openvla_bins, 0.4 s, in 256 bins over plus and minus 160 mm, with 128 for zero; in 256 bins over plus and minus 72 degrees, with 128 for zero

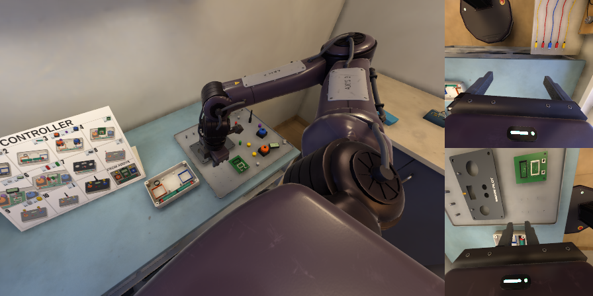R -36 46 653, -8 52 85, 57 73 -39, 25. L -398 319 277, 0 62 78, -85 41 -33, 110. Base. Head -46 52. Camera 648, 0 -62 -78

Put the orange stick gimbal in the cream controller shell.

204 97 153 128 131 126 125 128 128 128 128 128 128 255 128 128 128 128 128
